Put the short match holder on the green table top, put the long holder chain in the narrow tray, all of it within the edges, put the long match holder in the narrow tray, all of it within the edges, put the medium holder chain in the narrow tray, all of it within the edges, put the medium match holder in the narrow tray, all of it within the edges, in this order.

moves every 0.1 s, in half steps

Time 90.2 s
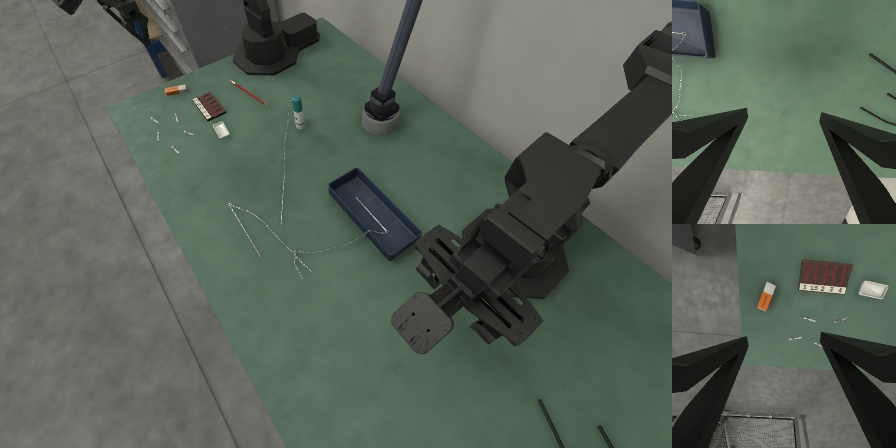C560 R371622453501600501564500424066 L534620284501600501565500424066

R497488497497500503500 L497490497497500503460
L495492504497504503460
L494494515497510503460
L489498533498522504500
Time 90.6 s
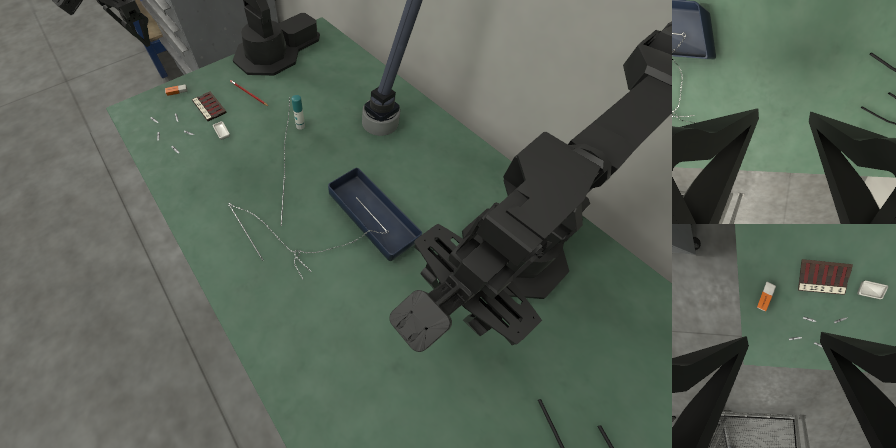C560 R372622453501600501564500424066 L534620285502600501563500423042

L483502554498536504500
L475508573498548504500
L471512587498556504500
L468516595498562504500
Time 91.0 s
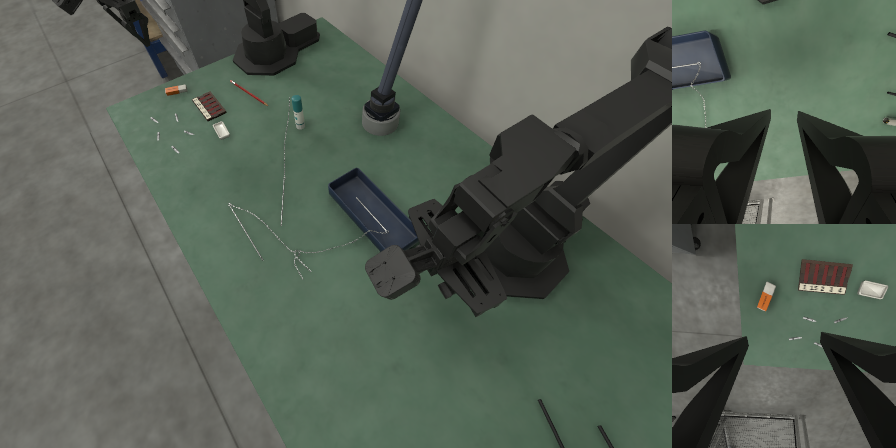C560 R372622453501600501564500424066 L530623295501600501542500409024

L468520595498566504500
L466522597498566504500
L466526597500566503500
L468528598498566501500
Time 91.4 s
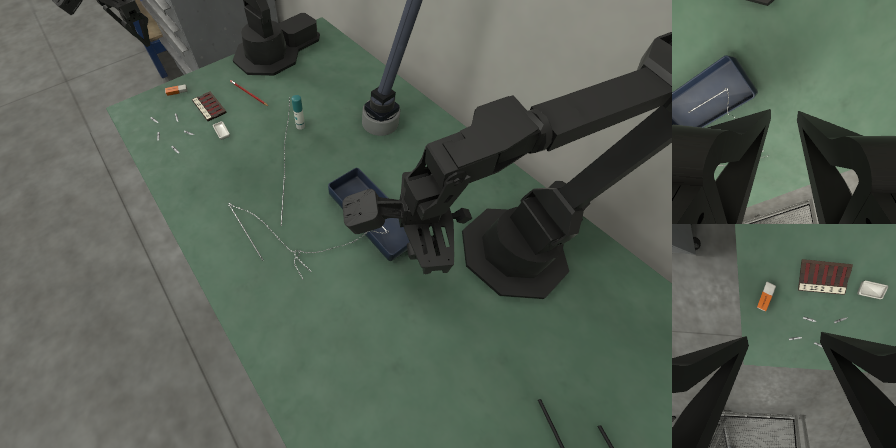C560 R372622453501600501564500424066 L526627309501600500511500401024

L469534600500566500500
L471538598500566500500
L471540595500566500500
L474542593501566502500
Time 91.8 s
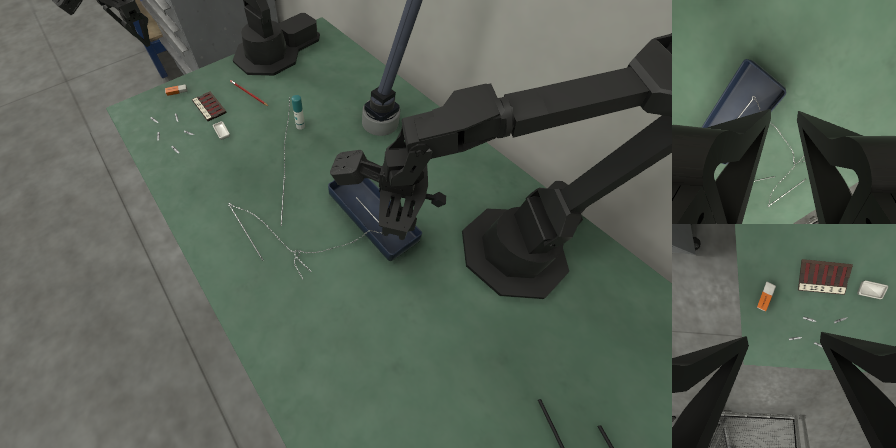C560 R372622453501600501564500424066 L521633324502600500475501403024

L474544590501566502500
L474548587501566502500
L473554586500566503500
L478560579500564503500
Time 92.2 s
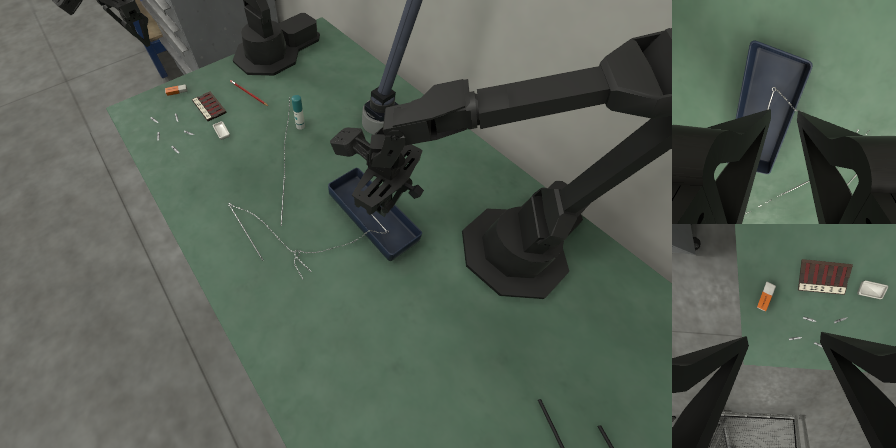C560 R372622453501600501564500424066 L517641338502600500442501419024

L480566569500562503500
L486564551501550502500
L489558533501534502500
L493546519501520502500
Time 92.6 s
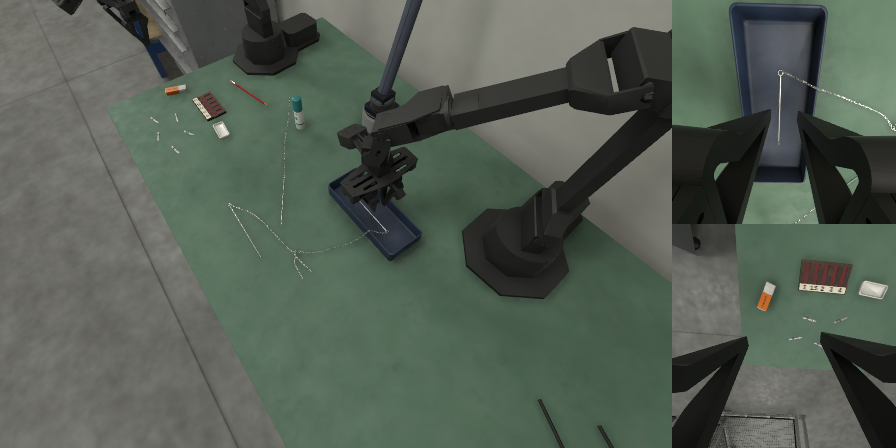C560 R372622453501600501564500424066 L515651347501600500420501439024

L496532511
L499520508
hold
hold
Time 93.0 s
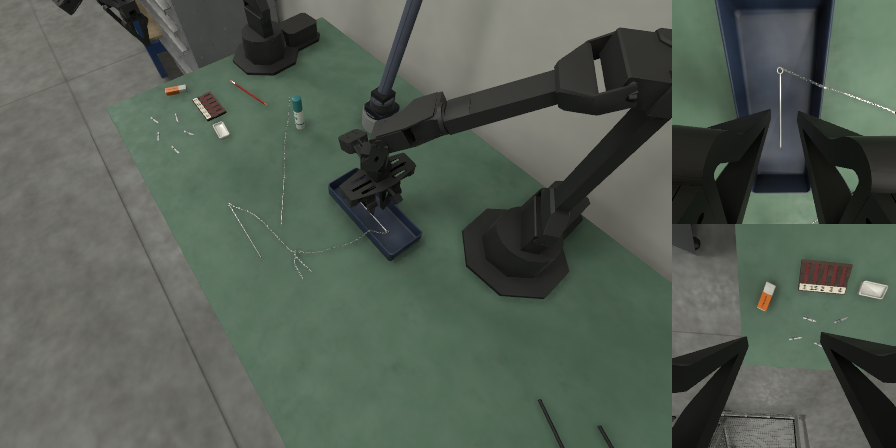C560 R372622453501600501564500424066 L514656348501600500418501442024

hold
L498500504
L499508508501498502500
L501520510500496503500
L503536513500494503500
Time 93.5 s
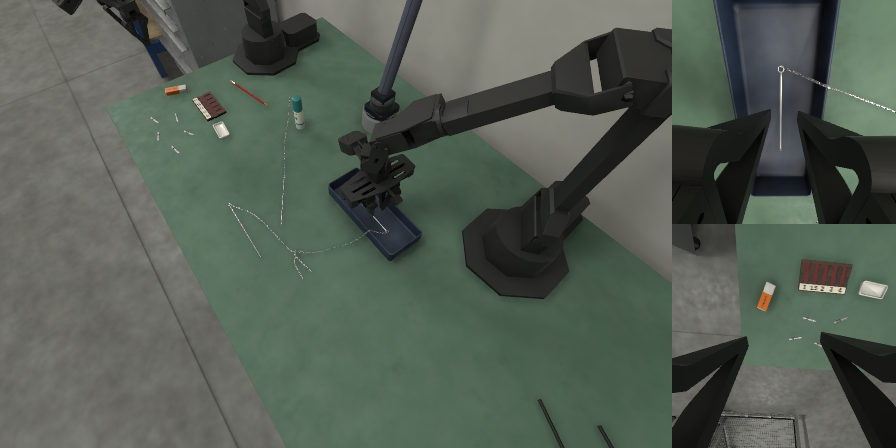C560 R372622453501600501564500424066 L514658349501600500419501441024

L502546512501492504500
L502548509
L500544506
L501534504501498502500
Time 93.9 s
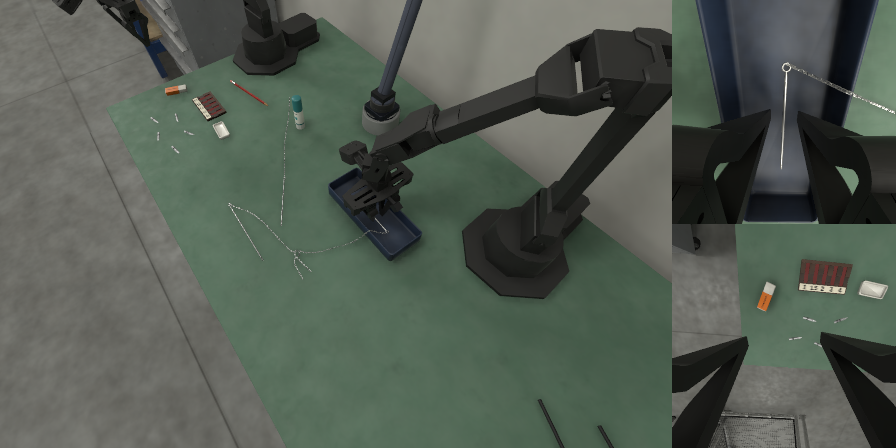C560 R372622453501600501564500424066 L515666349500600500421500439024

L500522503
L500512503
hold
hold
L500506503500498500476
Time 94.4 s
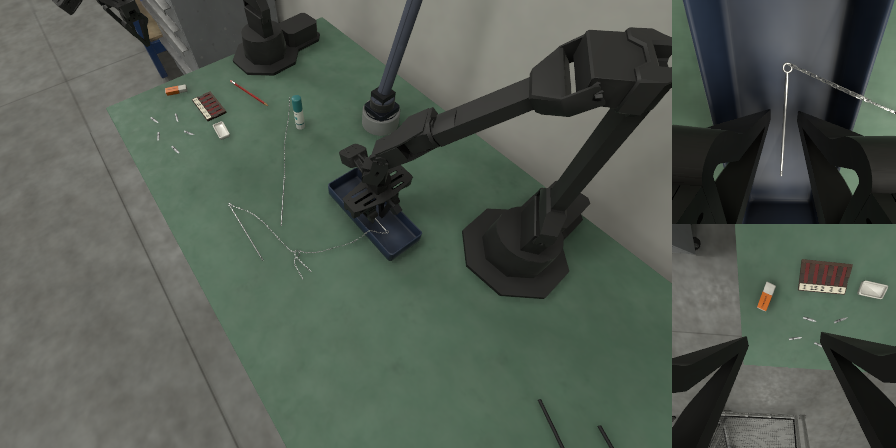C560 R372622453501600501564500424066 L515667350500600500421500438024

hold
hold
hold
hold
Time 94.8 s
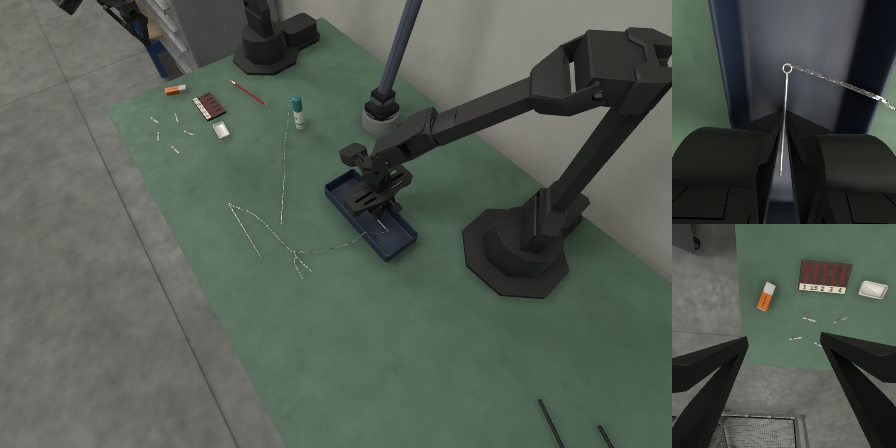C560 R372622453501600501564500424066 L515667350500600501421500438002

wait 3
L496484501500500503500
L490460503502500506500
L485428504
L471398506
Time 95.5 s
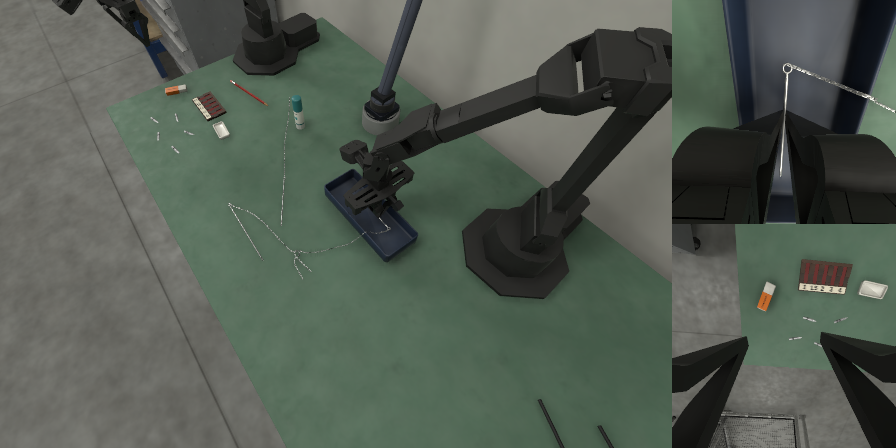C560 R372622453501600501564500424066 L515663350500600500422500438002

L450388503502502506500
L429396500501506504500
L403428500500508503500
L385470503500508503500
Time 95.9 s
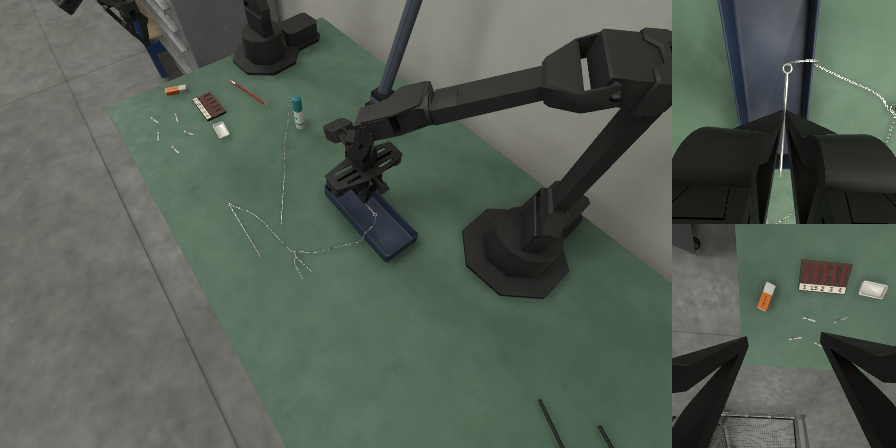C560 R372622453501600501564500424066 L505650351500600500419500441002

L382516506500508503500
L389546505501508504500
L408560502501508504500
L425562501500508506500
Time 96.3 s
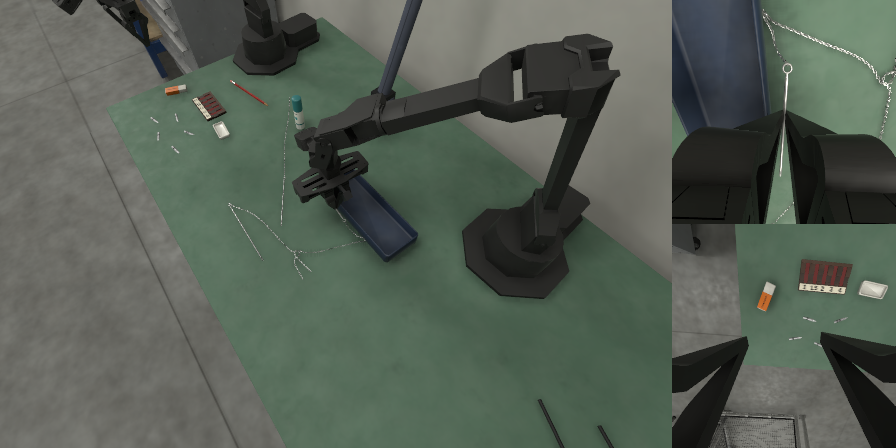C560 R372622453501600501564500424066 L490659351501600500417501445002

L445554500
L456542501
L467528502
L474516501502500506500
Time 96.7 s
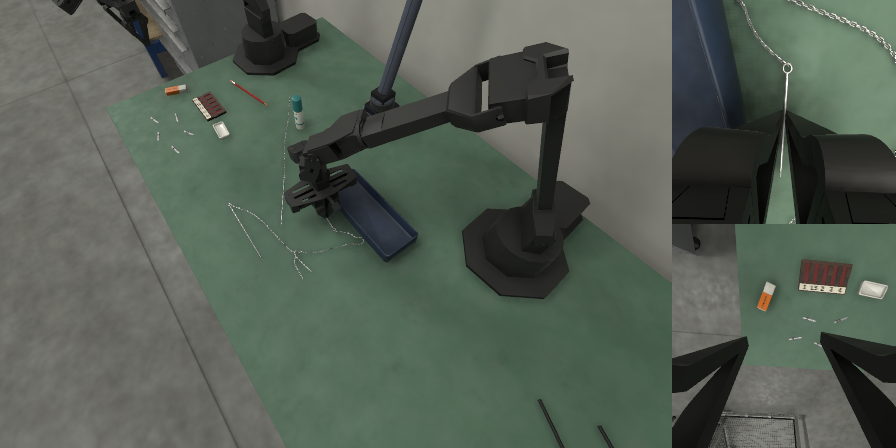C560 R372622453501600501564500424066 L486668352501600499416501446002

L479504500
hold
hold
hold
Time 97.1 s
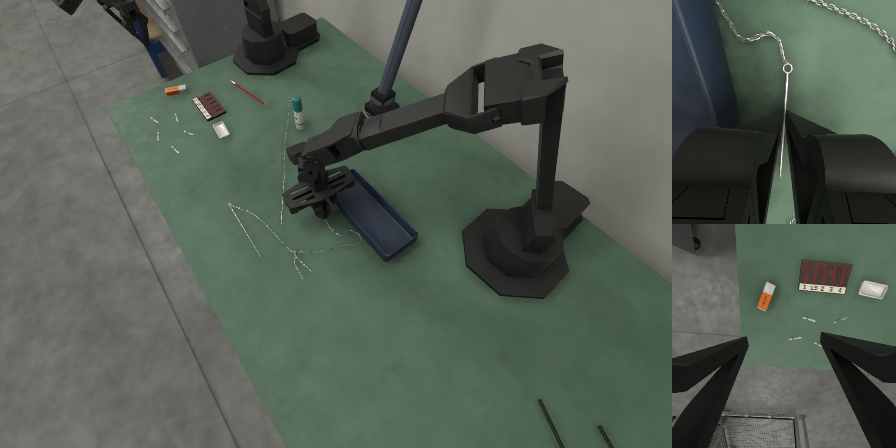C560 R372622453501600501564500424066 L485668352500600500416500446002

hold
L489494499501500504522
hold
hold
